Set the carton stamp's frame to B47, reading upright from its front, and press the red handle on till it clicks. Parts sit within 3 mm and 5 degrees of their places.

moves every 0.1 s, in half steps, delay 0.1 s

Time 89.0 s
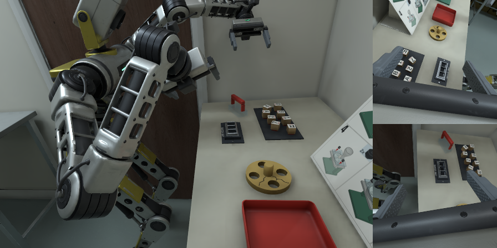C530 R500551383528561574593464494110e445573317 L554543447498554416400497500110e489504466

hold
B500500497
B500500489
B500500477
L500500498 B500500466
R500500498 B500500456
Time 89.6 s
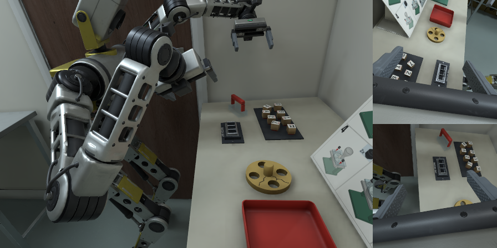C530 R496551378533561572593464488110e437573315 L555543438493554416400497506110e491504461

L500500498 B500500447
R498500498 L500500498 B500500439
B500500432
L500500498 B500500427
B500500424
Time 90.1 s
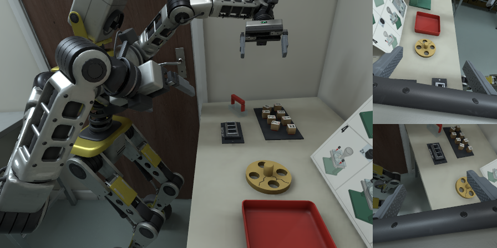C530 R479551359549561563587464467110e407573313 L551543404473554420405496530110e494505442

B500500423
B500500423
B500500425
B500500428
B500500433
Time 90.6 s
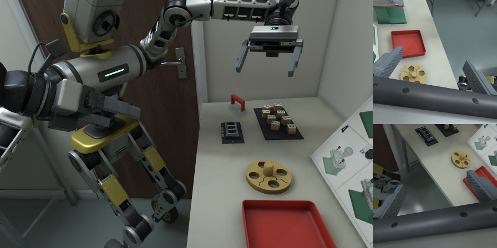C530 R454551343565561546574464443110e372573320 L536543366451554432417496556110e492505418

B500500440
B500500448
L500500502 B500500457
B500500467
R502500500 B500500478
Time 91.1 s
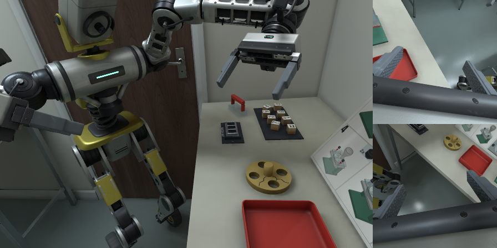C530 R435551337573561533562464430110e351573329 L519543343439554442430496571110e487504404

L502500502 B500500490
R502500502
R502500502 L502500502
hold
hold
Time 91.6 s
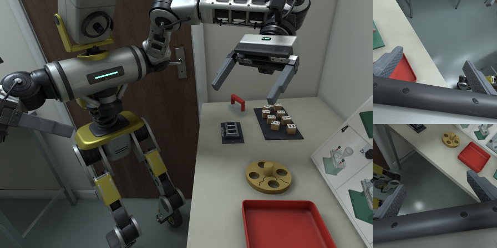C530 R435551337573561532561464429110e349573330 L519543343439554443430497571110e487504403

L518514525508500495500
L536528553515500489500
L545538569521498486500e515496509
L548544575523498484500e517492513
L552546578525500482500e517498509
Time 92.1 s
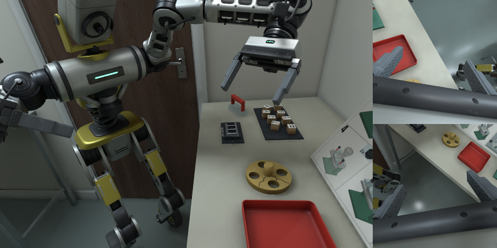C530 R434551337573561532561464429110e349573330 L528550356445567451429493570110e490504404

L554548580527500480460
L554550580527498480460
L552550580527498480460
L552550578528498478460
L550550574528498478468
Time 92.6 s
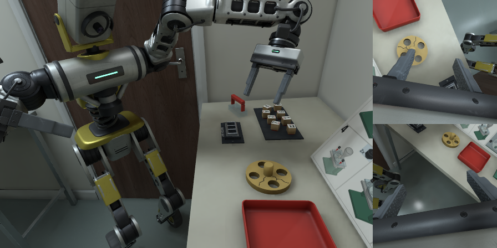C530 R435551337573561532561464429110e349573330 L542564378460587469426490567062e493507404

L548550573528498478500
L548550571528496478500
L545550567528496476500
L543550563526496476500
L541548559526496476500
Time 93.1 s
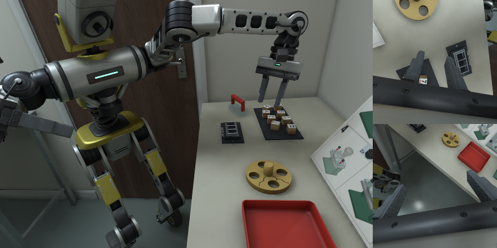C530 R434551337573561532561464429110e349573330 L555578397481598493422489561038e494514400

L539548557526498476500
L536548553526498476500
L534548552526496474500
L532548550524496474500
L530548546524496474500
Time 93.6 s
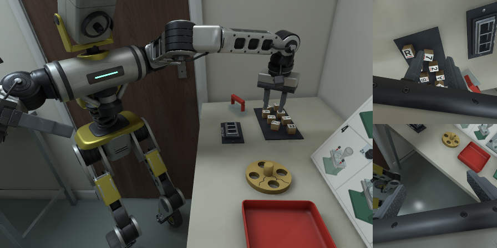C530 R434551337573561532561464429110e349573330 L565591412504599516418494557038e492525395

L527544540524496476500
L525540534522498478500
L518536529519498481500
L514528521513498483500
L507514510507498489500
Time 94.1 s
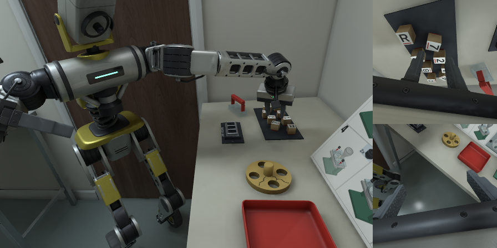C530 R435551337573561532561464429110e349573330 L571601421522591534416500554038e489537391

L502504502
L500500500
hold
L500502500
L502512494500502500500
L503524488
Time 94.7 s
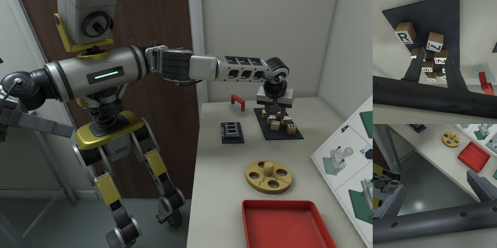C530 R434551337573561532561464429110e349573330 L571603421523591535416500554038e489538391

L501526492500502500500
L500522498
L500518500
L500518498
hold
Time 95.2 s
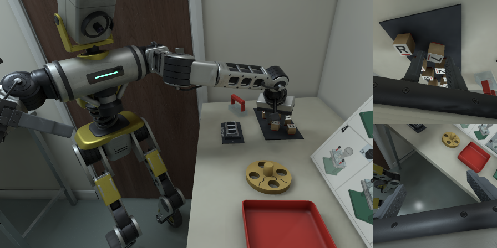C530 R435551337573561532561464429110e349573330 L571609420523591535416500555038e489541391

hold
hold
L500500500500500500480
hold
hold
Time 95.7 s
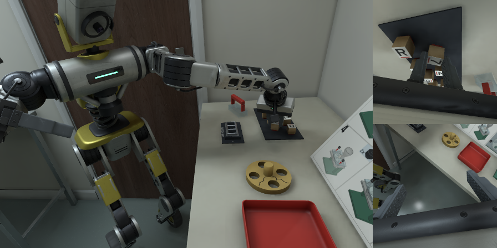C530 R434551337573561532561464429110e349573330 L571609420523591535416500555027e489542391

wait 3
L500482500500492500500
L500464500500484500500
L498466500500474500500
L496480500500466502500
L494486500500464500500
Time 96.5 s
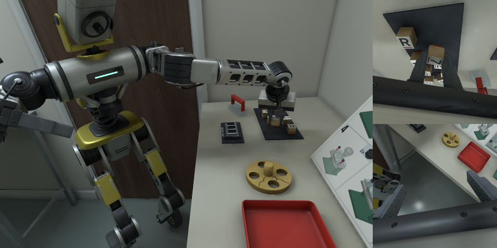C530 R434551337573561532561464429110e349573330 L571603420518591538409500542027e491540392

L492486501500464500500
L490486499500464500500
L490490499500462500500
L488492499500462500500
L486492499500464500500
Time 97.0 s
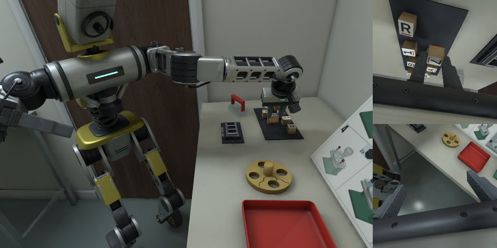C530 R435551337573561532561464429110e349573330 L569600419504591542400500507027e496541394

L486492499500464500500
L486492499500464500500
L486494499500462502500
L484494497500462500500
L484496499500464500500
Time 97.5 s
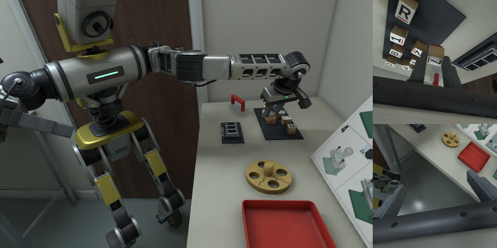C530 R434551337573561532561464429110e349573330 L565598419488590541404500472027e499540396

L484496499498464500500
L486496499498464500500
L484496499500464500500
L484498499500462500500
L484498497500462500500
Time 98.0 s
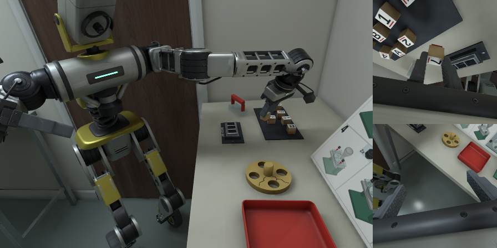C530 R435551337573561532561464429110e349573330 L560597419475591534419500441027e502540397

L484498497500464500500
L484498499500464500500
L484500499500462502500
L484500499500464502500
L484500497500464500500
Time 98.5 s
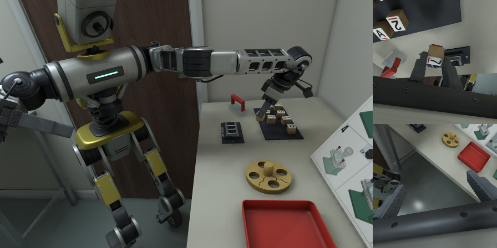C530 R435551337573561532561464429110e349573330 L556597418464591523445500416027e504539398

L484498497500464500500e500486502
L484500497500464500500e500474504
L484500499500462500500e498472504
L484500499500462500500e498482502
L484500499500464500500e498480502
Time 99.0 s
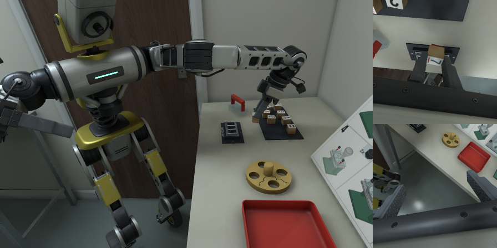C530 R434551337573561532561464429110e349573330 L551596418459591510478500403027e504534399

L484500499500464500500e498474504
L484500499500464500500e496478502
L484500499500464500500
L484500497500464500500
L484500497500464500500
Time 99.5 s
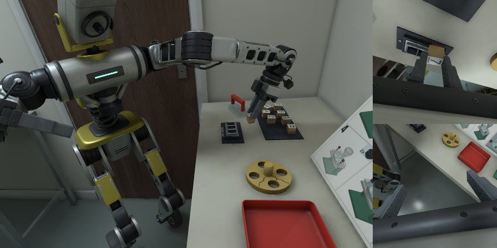C530 R435551337573561532561464429110e349573330 L547597418458591495512500401027e503529399

L484500499500464500500
L484500499500462500500e494474504
L484500499500462500500e492466507
L484500499500464500500
L484500499500464500500
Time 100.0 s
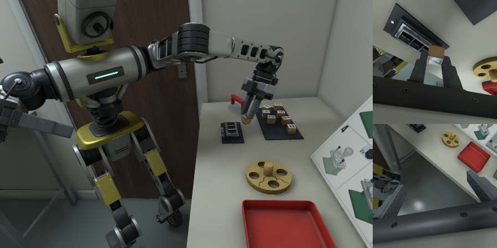C530 R434551337573561532561464429110e349573330 L542597417463591480546500411027e500524399

L484500497500464500500
L484502497500464500500
L484502499500464502500
L484502499500464502500
L484502499500464500500
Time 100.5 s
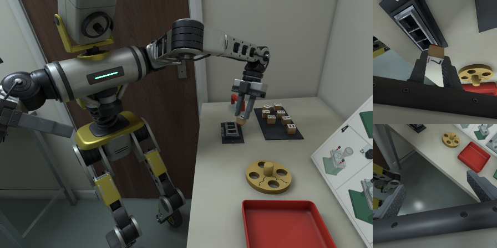C530 R435551337573561532561464429110e349573330 L538597417471591469574500433027e496522398

L484502499500464500500
L484502497500462500500
L484504497500462500500e477488494
L484504499500464500500e480472502
L486504499500464500500e483456511
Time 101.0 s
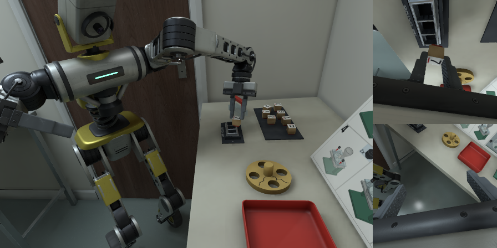C530 R435551337573561532561464429110e349573330 L533598416484591461593500463027e490518396

L484506499500464500500e485450517
L486508499502466500500e487454519
L492506501502480502500e491472509
L496502500500494502500
hold
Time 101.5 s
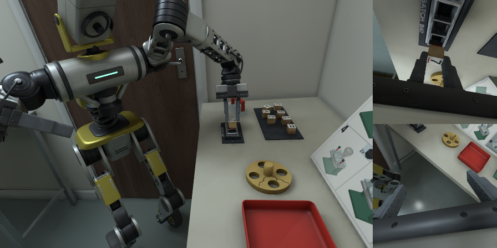C530 R434551337573561532561464429110e349573330 L530599416495591458599500488027e488510400

hold
L500506502502502500500
L500512504502504502500
L500518504502504502500
L500520502
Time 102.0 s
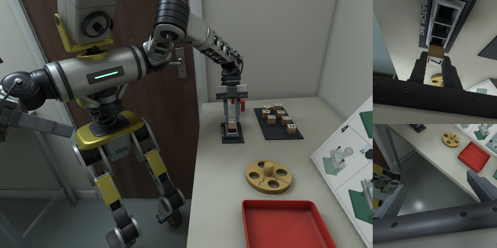C530 R434551337573561532561464429110e349573330 L530601417493591459599502487027e489511399

L500524500
L500528500
L502524500
L500518500500500500511
L500510500
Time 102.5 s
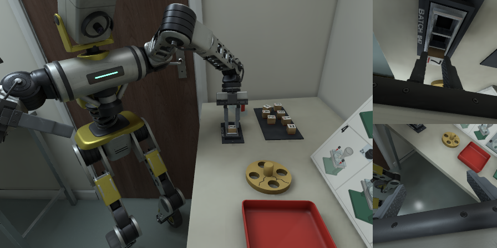C530 R435551337573561532561464429110e349573330 L530608417493591460599502486027e492515399

hold
hold
hold
hold
L508476503
L521454508
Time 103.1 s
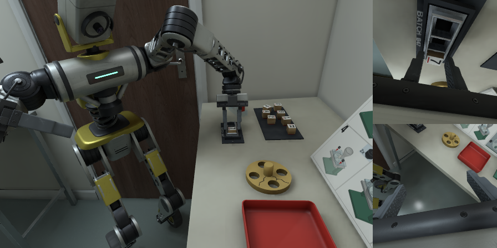C530 R435551337573561532561464429110e349573330 L531607417493591460599502486038e492515399

L546452519498502500500
L568464529498504500500
L581478534500504500500
L585488536500504498500
L587496537
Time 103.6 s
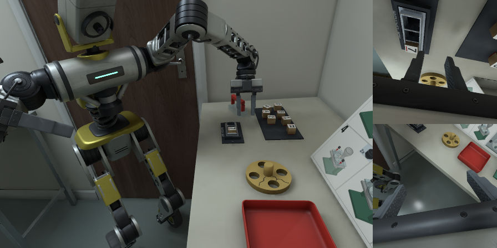C530 R434551337573561532561464429110e349573330 L551598426492591459599501483038e504513407

L587500537500502500500e568516549
L585502538500502500500
L587504537500502498500
L587510535498502498500
L583516534498502498500
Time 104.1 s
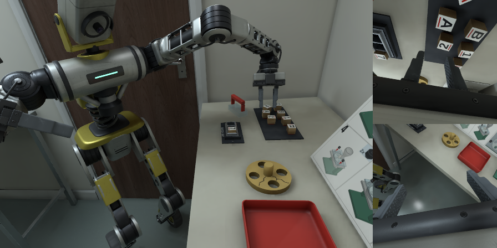C530 R434551337573561532561464429110e349573330 L573599435491591459598501481038e522520422

L568524529500502498500
L552528522500502498500
L529520510
hold
L500500498
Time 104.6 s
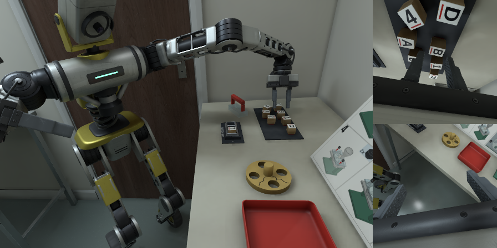C530 R435551337573561532561464429110e349573330 L584604440491591459598501479038e530528431

hold
L502502500
L502512500
L502524502500502500500
L502526502
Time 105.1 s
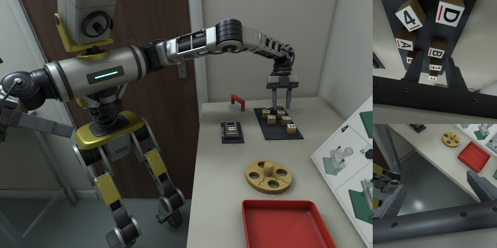C530 R434551337573561532561464429110e349573330 L585606440491591459598500479038e531530431

L500520500
L500510500
hold
hold
L500500500500500500480
hold
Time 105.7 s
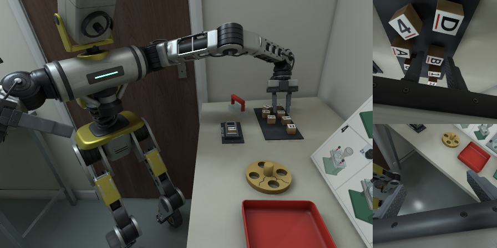C530 R435551337573561532561464429110e349573330 L585609440491591459598500478038e531531431

hold
hold
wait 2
L494470498
L484440497500498500500
L453434492500496500500
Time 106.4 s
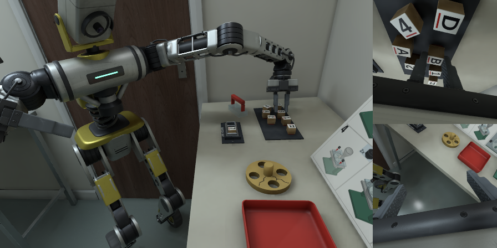C530 R435551337573561532561464429110e349573330 L584605440491591459598500479027e529527430

L425450486500496500500
L406468483500496500500
L398484482500496502500
L394494482500496502500
L394500482500496502500
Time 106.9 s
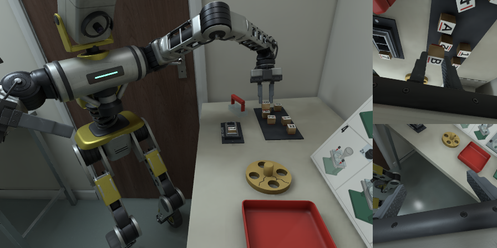C530 R435551337573561532561464429110e349573330 L561595436494591458599499483027e514513415

L394506480500496502500e439474461
L396512482500496502500e441478466
L411520485500496502500
L429526487
L459518493
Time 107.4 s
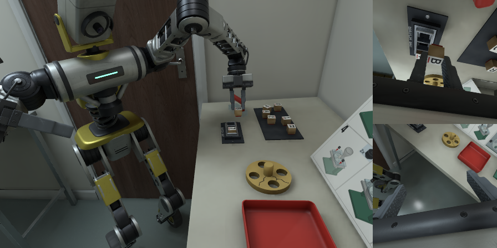C530 R434551337573561532561464429110e349573330 L535598431495591458599500488027e500509406

L486506497500500500500
hold
hold
L502516500502500500500
L502532500504500500500
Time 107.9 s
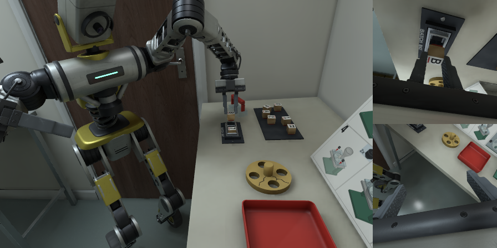C530 R434551337573561532561464429110e349573330 L532600431495591458599500488027e499510405

L500536500
L500530500
L500524502
L500518502500500500511
L500510500
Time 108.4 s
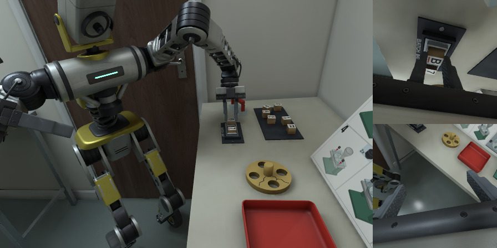C530 R435551337573561532561464429110e349573330 L532608431495591459599500488027e503515405

hold
hold
hold
hold
L504484502500488500500
L510470505500476500500
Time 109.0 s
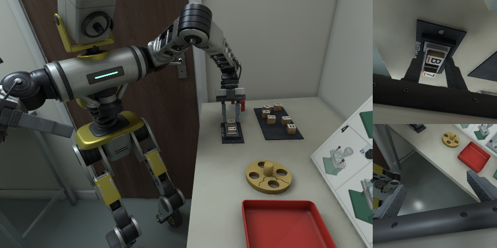C530 R435551337573561532561464429110e349573330 L532607431496591459600500492038e502514405

L517470509500468500500
L521480512500464500500
L525488514500462500500
L527492516500460500500
L527494516500462500500
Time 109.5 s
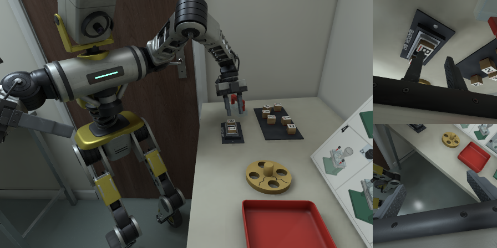C530 R434551337573561532561464429110e349573330 L538602434510591460597500525038e501511406

L529494516500462498500
L529496516500462498500e500492506
L527496516500462500500
L527498516500462500500
L529498516500462500500
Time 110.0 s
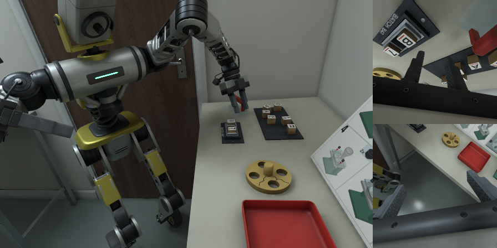C530 R434551337573561532561464429110e349573330 L546601439524591467581500558038e501510407

L529500516500462500500
L527500516500462500500
L527500516500462500500
L527500516500462500500
L529500516500462500500
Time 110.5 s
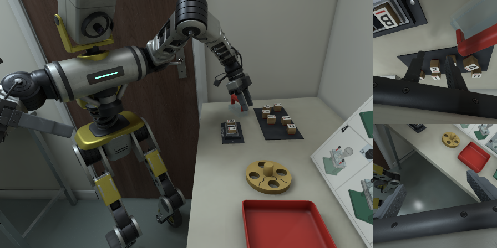C530 R434551337573561532561464429110e349573330 L554601443535591478552501585038e501511406

L529500516500462500500
L527500516502462498500
L527500516502462498500
L529500514500462500500e502498502
L529502516500462500500
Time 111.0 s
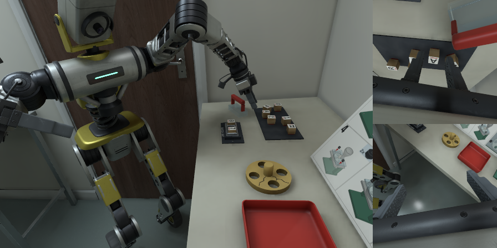C530 R435551337573561532561464429110e349573330 L562601448541591493518500598038e501512405

L527502516500462500500
L527502516500462500500
L527502516500462500500
L527504516500462500500
L527504516500462498500
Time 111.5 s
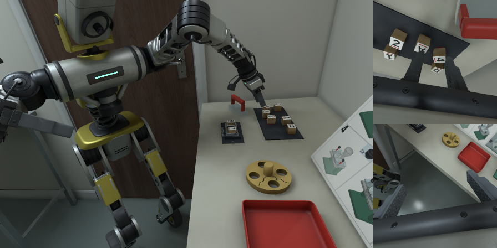C530 R434551337573561532561464429110e349573330 L570602452541591507482500598038e503514405

L529506516500462498500
L527508516500462500500
L525510514500464500500
L515508509500476500500
hold
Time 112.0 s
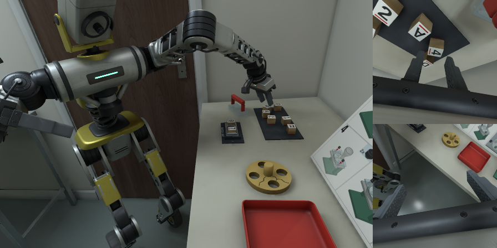C530 R435551337573561532561464429110e349573330 L576604456537591519455500590038e506520405

hold
hold
L502512498
L502524498500502500500
L502526500
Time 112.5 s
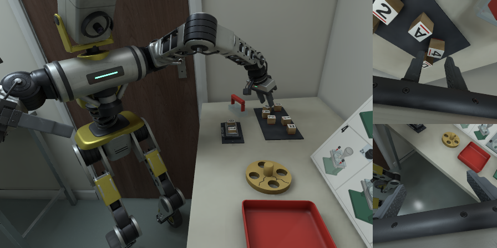C530 R434551337573561532561464429110e349573330 L576606455537591519455500590038e507522405

L500520500
hold
hold
L500500500
L500500500500500500480
hold
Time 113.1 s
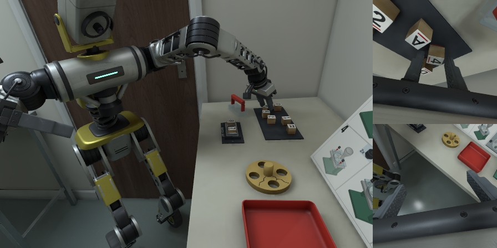C530 R434551337573561532561464429110e349573330 L576609455537591518456500590038e508523405

hold
hold
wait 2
L500478500500508500500
L498458498500516500500e489462507
L489458493500524500500
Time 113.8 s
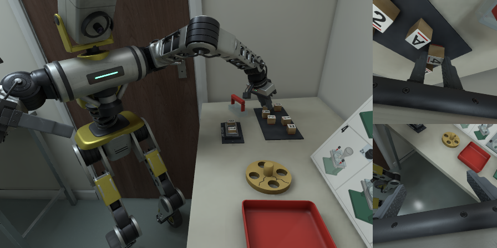C530 R435551337573561532561464429110e349573330 L576606455538591517459500591027e507519406

L485470489500532500500
L481478485500536500500
L477482484500536500500
L475486482500536500500
L472490480500538500500
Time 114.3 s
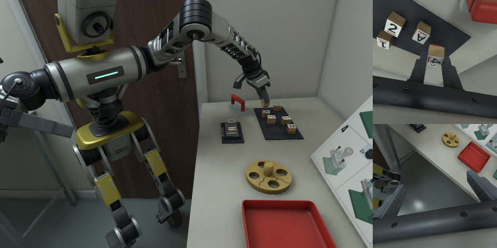C530 R434551337573561532561464429110e349573330 L571599452541591505489500599027e503511407

L472492480500538500500
L472494480500536500500
L473496482500536500500
L473496482500536500500
L472496480500536500500e495484508
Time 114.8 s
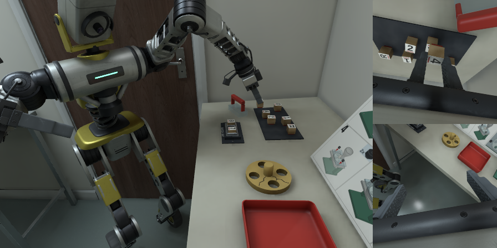C530 R435551337573561532561464429110e349573330 L563597446541591490524500597027e500507408

L472498480500536502500
L470500480500536502500
L470500480500536500500
L472500480500538500500
L472500480500538500500
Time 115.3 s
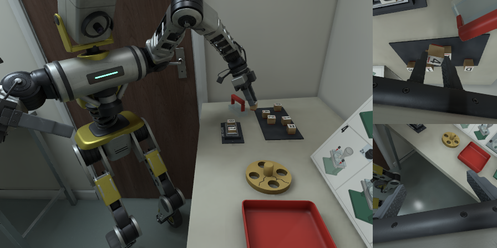C530 R434551337573561532561464429110e349573330 L555596440534591476559500581027e498504409

L472500480500536500500
L470500480500536502500
L470502480498536502500
L472502480498536500500
L472502480500536500500
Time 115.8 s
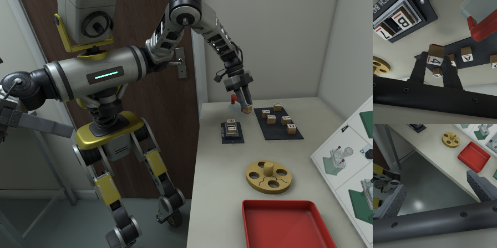C530 R435551337573561532561464429110e349573330 L547597435523591465583500556027e498503409

L472500480500536500500
L472500480500536500500
L473502482500536500500e496494502
L472504480500536500500
L472504480500536502500
